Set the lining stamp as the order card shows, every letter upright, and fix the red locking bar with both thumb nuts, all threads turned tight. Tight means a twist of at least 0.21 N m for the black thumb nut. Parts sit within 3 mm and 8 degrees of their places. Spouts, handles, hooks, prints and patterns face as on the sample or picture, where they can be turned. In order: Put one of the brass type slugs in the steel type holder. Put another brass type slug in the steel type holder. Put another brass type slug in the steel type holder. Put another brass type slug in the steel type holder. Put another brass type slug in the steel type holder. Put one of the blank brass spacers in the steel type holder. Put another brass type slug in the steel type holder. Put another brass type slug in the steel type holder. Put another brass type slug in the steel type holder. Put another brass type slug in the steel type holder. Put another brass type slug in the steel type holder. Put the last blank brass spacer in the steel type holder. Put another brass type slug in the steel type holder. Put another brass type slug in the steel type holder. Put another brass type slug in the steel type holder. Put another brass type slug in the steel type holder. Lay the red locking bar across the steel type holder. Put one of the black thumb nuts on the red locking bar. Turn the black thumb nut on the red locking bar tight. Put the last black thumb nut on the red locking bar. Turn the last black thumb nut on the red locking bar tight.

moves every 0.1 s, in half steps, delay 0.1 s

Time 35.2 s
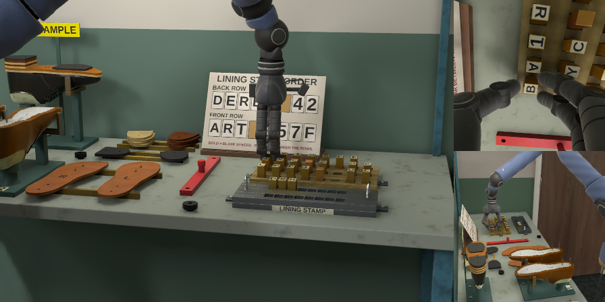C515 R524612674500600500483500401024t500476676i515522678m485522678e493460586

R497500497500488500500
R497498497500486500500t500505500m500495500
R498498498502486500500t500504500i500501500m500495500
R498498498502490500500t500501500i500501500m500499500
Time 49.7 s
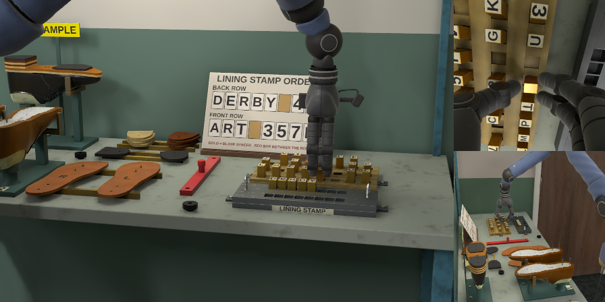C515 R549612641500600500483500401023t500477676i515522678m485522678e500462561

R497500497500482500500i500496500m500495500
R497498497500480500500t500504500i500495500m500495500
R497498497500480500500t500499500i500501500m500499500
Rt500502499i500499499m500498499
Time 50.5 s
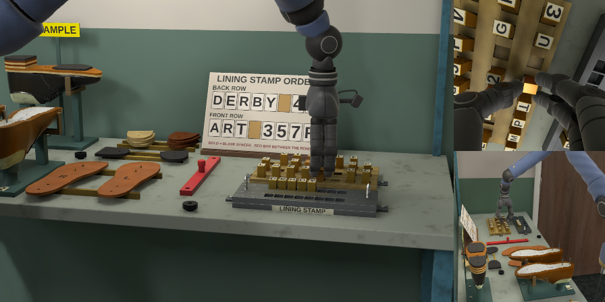C515 R549613641500600500499500400013t500481676i515516677m485517678e499460563

R498492498
R498486498
R498472500
R496458499
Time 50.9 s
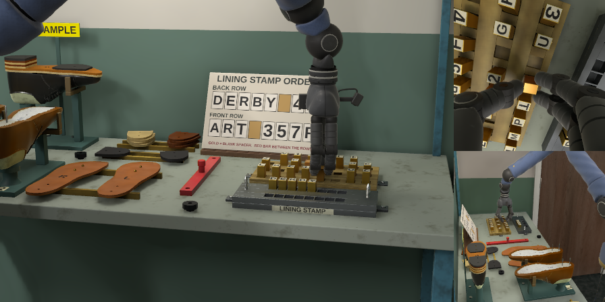C515 R549610641500600500499500400013t500481676i515516677m485517678e498459562

R497452487
R497454467502502498500
R498466444504504499500e490480453
R496484427504506499500
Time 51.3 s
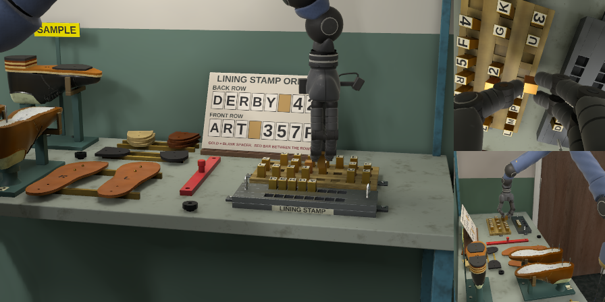C515 R548602635500600501498502400013t500481676i515516677m485517678e494452554

R497494423504506499500
R496496425504506501500
R498498438502506500500
R497502456
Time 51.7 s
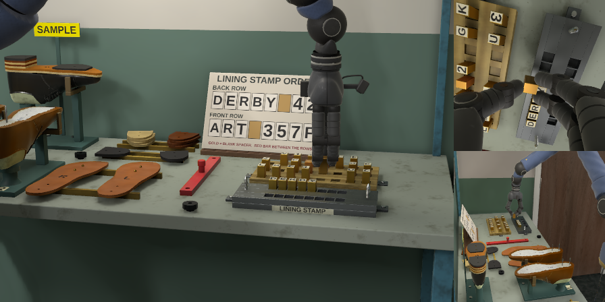C515 R548602620501600505493505400013t500481676i515516677m485517678e492450540

R495510474500502500500
R494522490
R495524497
R497520497
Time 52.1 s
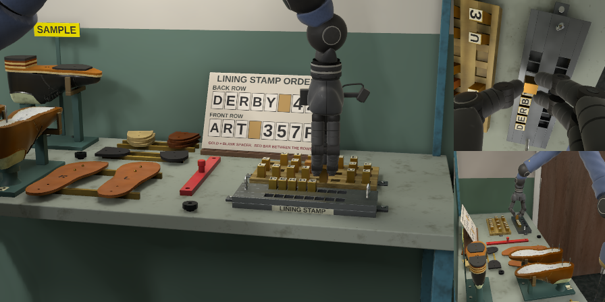C515 R547606617501600505492505400013t500481676i515516677m485517678e493452538

R498510498
R498504500
R498500500
hold
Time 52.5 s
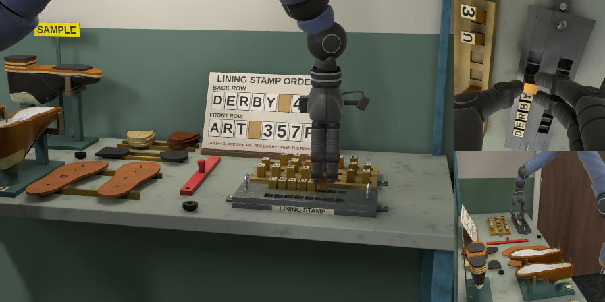C515 R547609616501600505492505400013t500481676i515516677m485517678e494453539

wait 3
R497498497
R495500497
R494502499
R496504499
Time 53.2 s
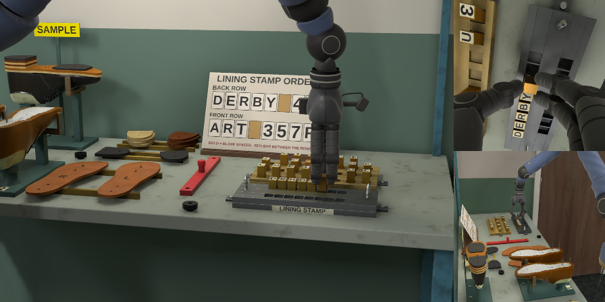C515 R547609616501600505492505400013t500481676i515516677m485517678e494453539

R498506500
R498508498
R498508498
R498504498500498498500
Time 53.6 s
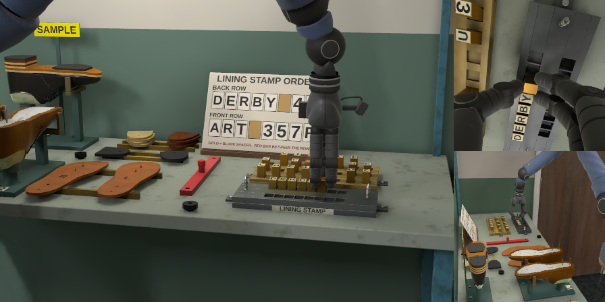C515 R547612616501600505492505400013t500481676i515516677m485517678e496455539

hold
R497496497500500500500
hold
hold
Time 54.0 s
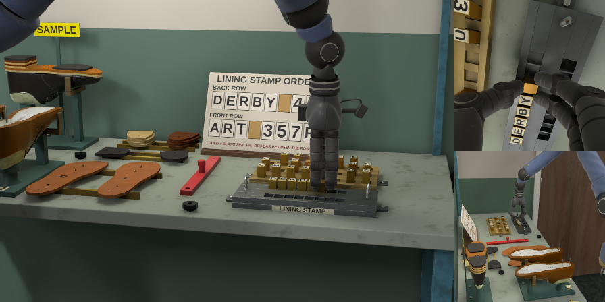C515 R547613616501600505493505400013t500481676i515516677m485517678e496455539

Rt500503499i500499500m500497499
Rt500501500m500499500
Rt500499500i500501500m500501500
R498494500t500498500i500502500m500502500
R498488500494500501500t500497500i500503500m500503500
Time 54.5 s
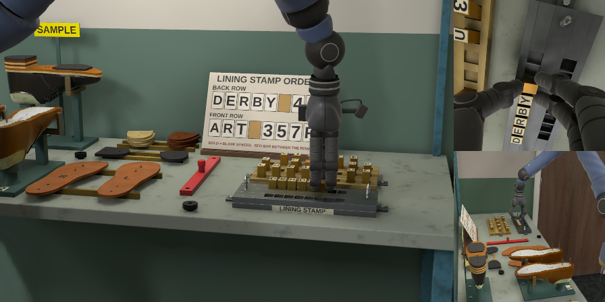C515 R547613616501600505493505400015t500480676i515517677m485517678e496455539

R498480500489500502500
R498470500
R498464502498504500500i500502500m500502500
R504468511500528500500m500502500
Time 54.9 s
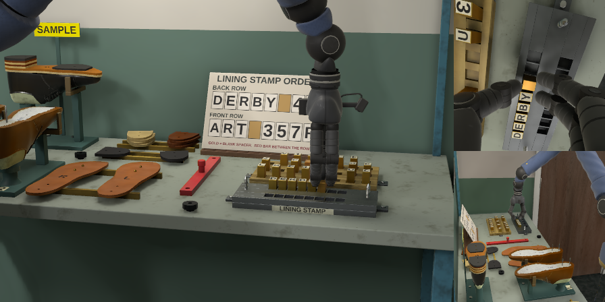C515 R547608617500600500493500400020t500477676i515519677m485520678e493452543

R513476525500556500500t500499500i500502501m500502500
R519488541500580500500i500502501
R520498548500594500500
R522498550500600500500
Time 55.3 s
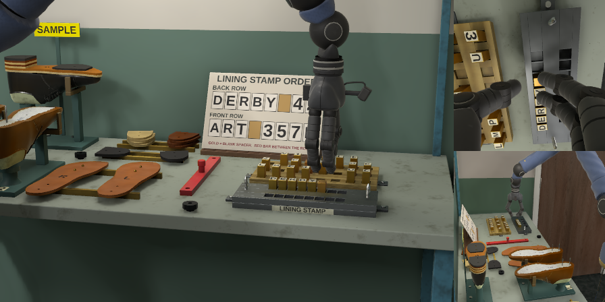C515 R550604624500600500447500415023t500477676i515521678m485522678e499459543

R522496550502602500500
R522496550500604500500
R524496548500604500500e538564531
R524498550500604498500e533562534
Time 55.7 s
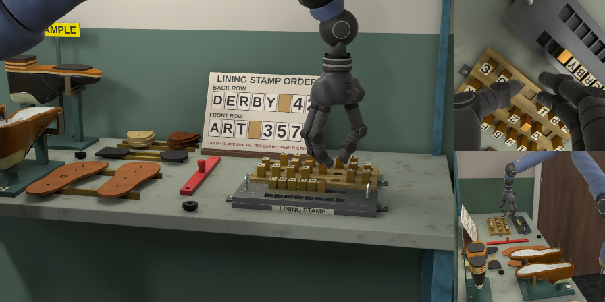C515 R556604635499600500403499477023t500477676i515522678m485522678e507472546

R523498552500606498500e532566538
R524498550500608500500e532568542
R524496550500606500500e526560547
R522496550500602498500e520554549
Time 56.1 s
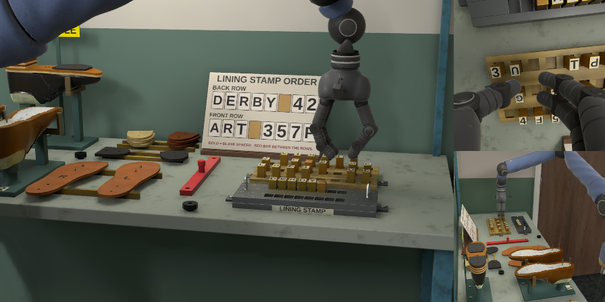C515 R562604646499600500417500555023t500477676i515522678m485522678e513484554

R522496550500602498500e514548554
R520498548500600500500e509542559
R521496546500598500500e503532558
R516500538500582498500e496516552
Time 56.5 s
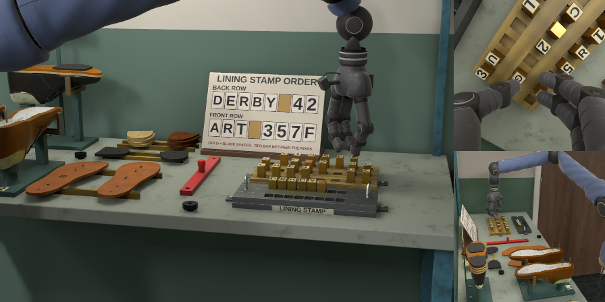C515 R568604658500600499479500598023t500477676i515522678m485522678e515492565

R511502525502556498500e491498547
R505508513502532498500
R501518504502514498500
R498526500
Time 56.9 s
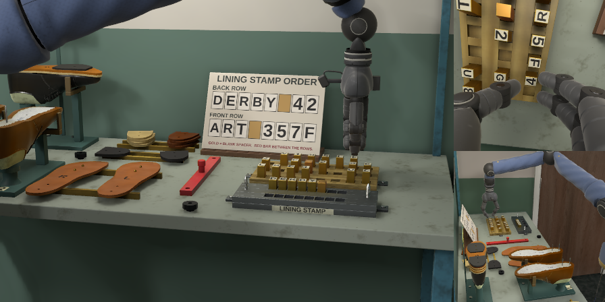C515 R570607663500600500517500599023t500477676i515522678m485522678e514492571

R498524498
R498514498
R497504497
hold
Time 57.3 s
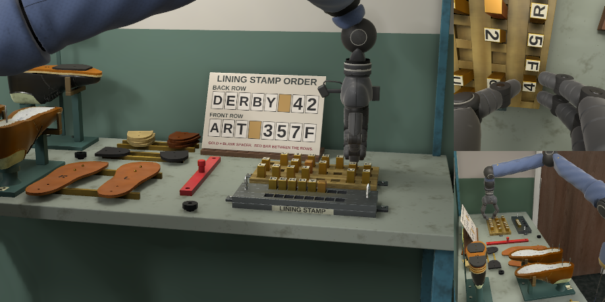C515 R570612663500600500517500598023t500477676i515522678m485522678e515495571

hold
hold
hold
R497498497500492500500t500503500i500496500m500496500
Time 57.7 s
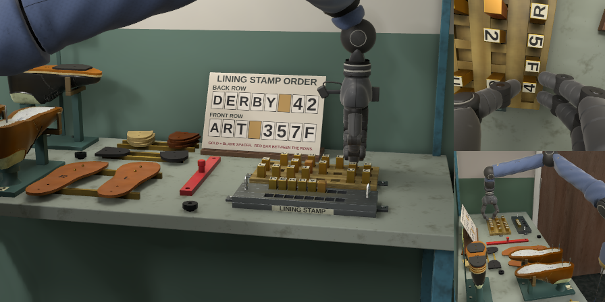C515 R570612663500600500517500598023t500477676i515522678m485522678e515495570

R495500495500484500500t500504500i500495500m500495500
R497498495500482500500i500495500m500495500
R497498497500484500500t500504501i500501500m500495500
R496498499500490500500t500504501m500500499
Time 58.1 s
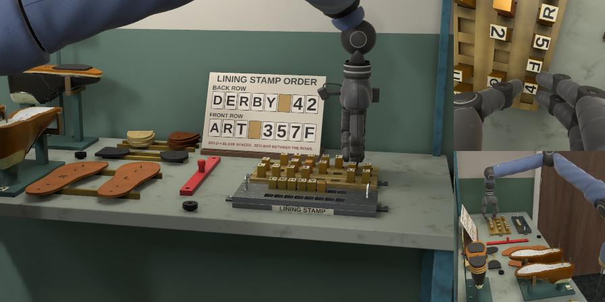C515 R570612663500600500505500600016t500480676i515518678m485518678e515494571

Rt500501499i500497499m500498499
Rt500503498i500493499m500497499
R498496498t500502498i500493498
R498488498t500504499i500495499m500495499
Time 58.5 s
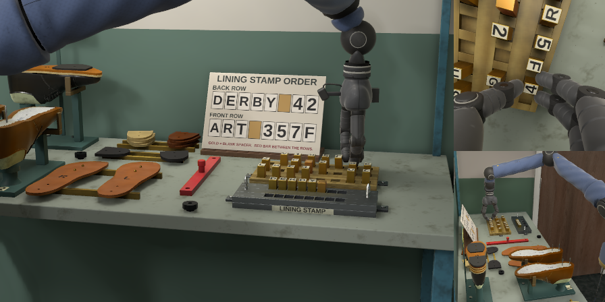C515 R570613663500600500504500600013t500481676i515516678m485518678e515494571

R497480497i500498500
R497466497
R495452495500494500500m500495498
R491450484500472500500t500504498m500494498
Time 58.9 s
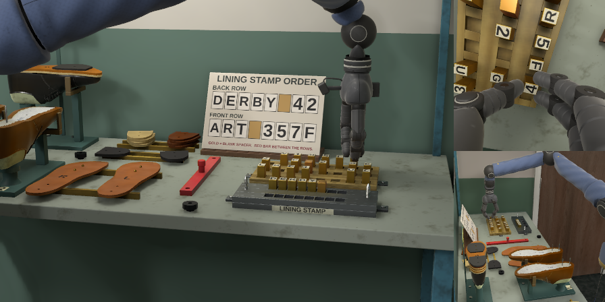C515 R570607663500600500502500600012t500481676i515515678m485518678e514490570

R489458469500448500500t500505498
R485474456500424498500t500506498i500498499m500493498
R479488446500404498500
R478496444500398498500e488462460
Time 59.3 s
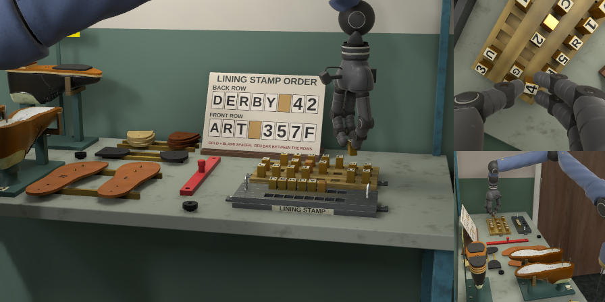C515 R567601654501600501449499586011t500482676i515514677m485517678e512483560

R478496442500396498500e483456465
R478494442500396498500e480454469
R478494444500398498500e477456474
R480494444500398498500e474454478
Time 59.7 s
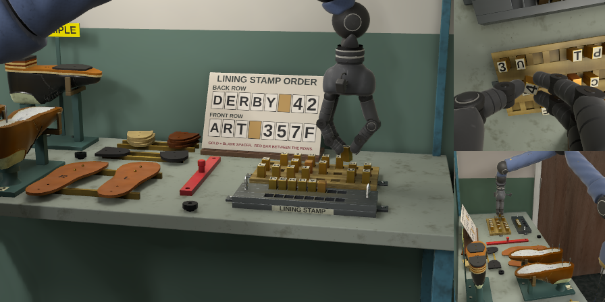C515 R562601642501600502403500524011t500482676i515514677m485518678e507471551

R480496442500396498500e471452481
R480494442501396496500
R478494442501396496500
R478494444501396496500
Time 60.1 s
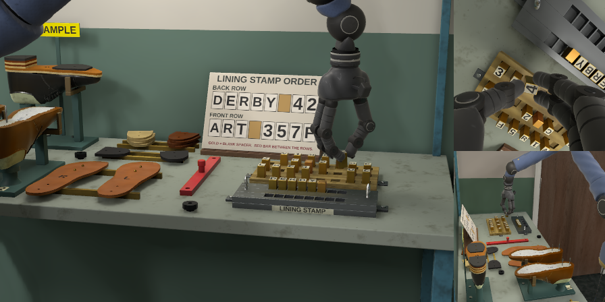C515 R558601629501600503415503447011t500482676i515514677m485518678e498458546

R480496444501398496500
R481496447499404496500
R482496453499414496500
R486500464500434498500
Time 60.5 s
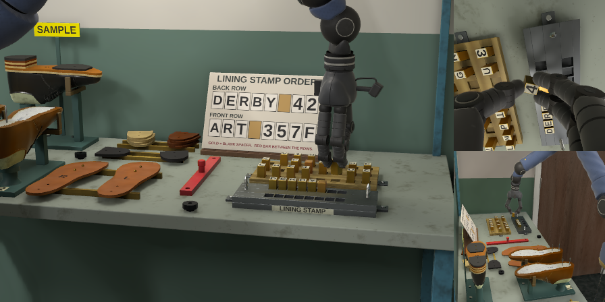C515 R554602618501600504472504404011t500482676i515514677m485518678e490448545

R489506475500456498500
R492516488500478500500
R495524497i500499500m500492497
R496522499
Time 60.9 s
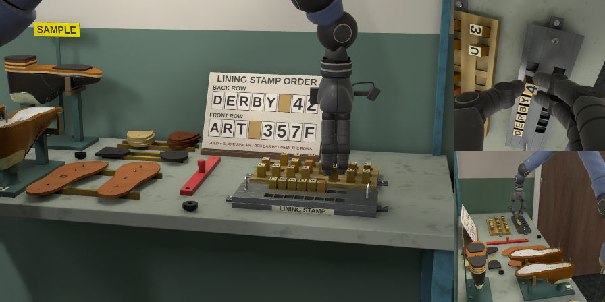C515 R552606615501600505493505400011t500482676i515514677m485518678e490448546

R498516498
R498506498
R497500497
R496498499
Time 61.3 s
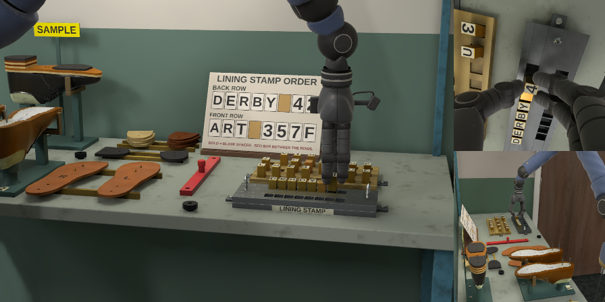C515 R552609615501600505493505400011t500482676i515514678m485517678e491449546

hold
hold
R498496498
R498496498500498498500
R498496498500494498500
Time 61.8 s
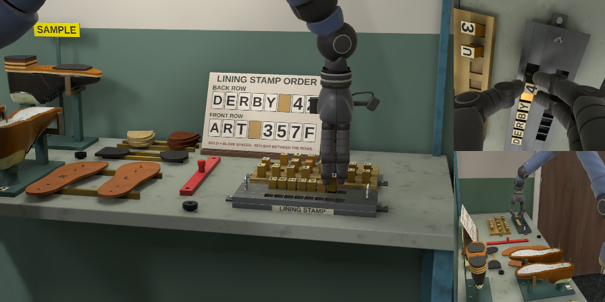C515 R552609615501600505493505400011t500482676i515514678m485517678e491449546

R498498498500488500500
R498502500t500506498i500500501
R496504499
R496506499
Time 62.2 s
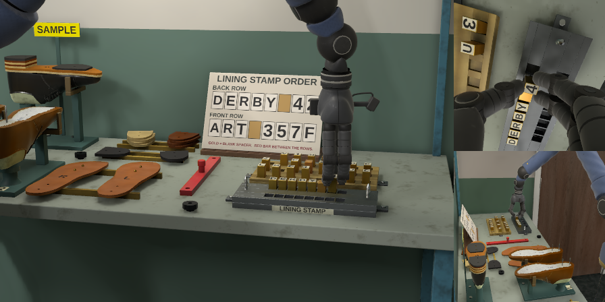C515 R552610615501600504498504400011t500482676i515514678m485517678e491449547

R498506498
R498506498
R498506498
R497504497
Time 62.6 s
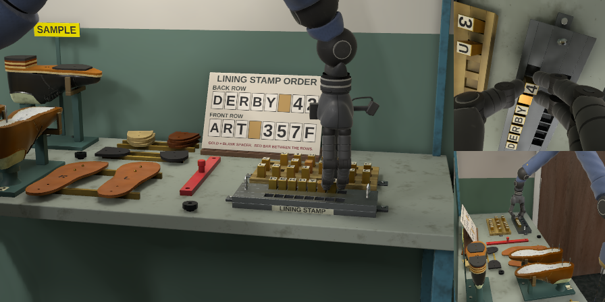C515 R552612615501600505498505400011t500482676i515514679m485517678e493451547

hold
hold
hold
R498498498500498500500t500503499m500496499
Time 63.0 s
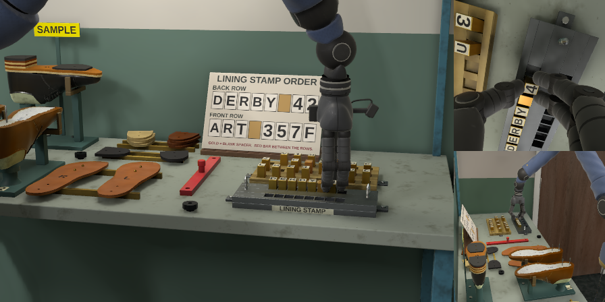C515 R552613615501600505498505400011t500482676i515514678m485517678e493451547

Rt500500501m500499500
Rt500498500i500502500m500502500
R498496498t500497500i500503500m500503500
R498488498496502501500t500497499i500505500m500504500
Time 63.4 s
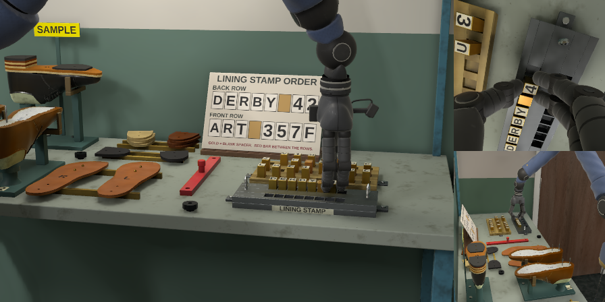C515 R552613615501600505499505400015t500480677i515515678m485519678e493451547

R498480500490502500500t500496500i500508500m500504500
R498470502492500500500t500496500
R497462505i500504500
R497466522500502500500t500499500
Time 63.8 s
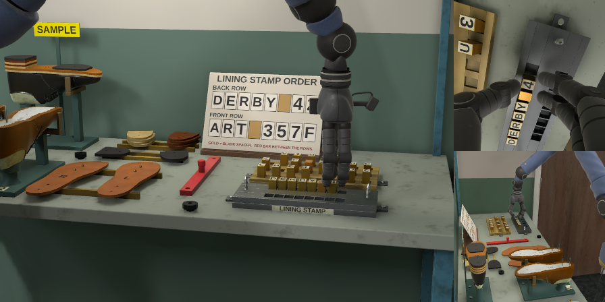C515 R552607616500600500498500400025t500475677i515522678m485523679e490448551

R496478544500506500500t500501500
R499490569500508500500e514520548
R499496586500510500500e517526559
R496498591500512500500e519532562
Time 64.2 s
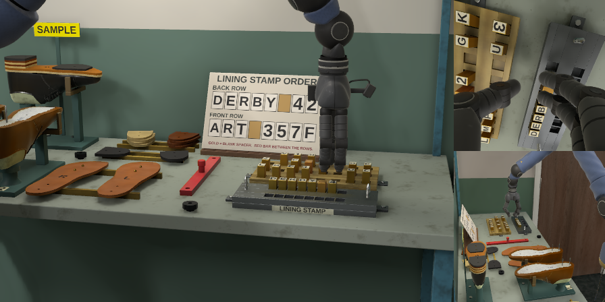C515 R552605630500600499493499400024t500476677i515522678m485523679e491450560

R494496589502510500500e517532559
R496494583502510500500e514532558
R497496575502510498500
R498502557502506498500
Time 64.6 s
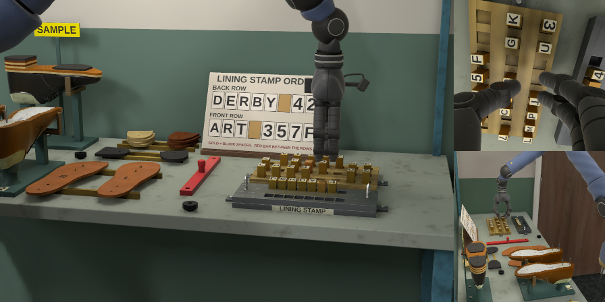C515 R552605649500600499484499401024t500476677i515522678m485523679e493455572

R498506536502504500500
R496516516
R497524503
R498524498500500498500
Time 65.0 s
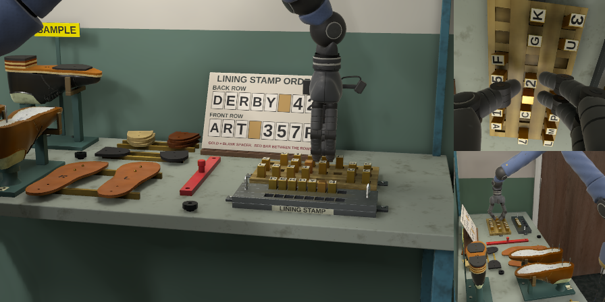C515 R552609654499600500483500402024t500476677i515522678m485523679e495458576

R498518498
R498510498
hold
hold
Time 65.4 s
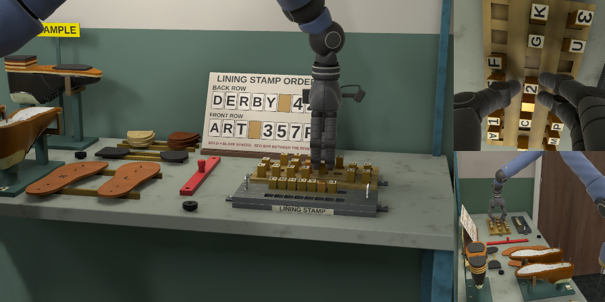C515 R552612654500600500483500402024t500476677i515522678m485523679e496460577

hold
hold
R497498497500492500500t500504500i500495500m500495500
R495498497500486500500t500505500i500494499m500494499
R495498497500484500500t500505500i500494500m500494500
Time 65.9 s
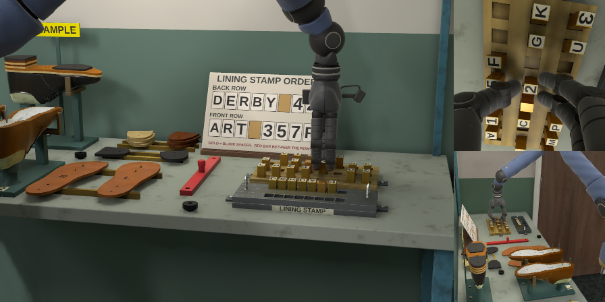C515 R552612654500600500488500401018t500479677i515519678m485520678e495459578

R497498497500484500500t500505500i500495500m500495500
R498498498500490500500t500502499i500499499m500498499
Rt500504498i500498498m500497498
Rt500505497i500498498m500496498
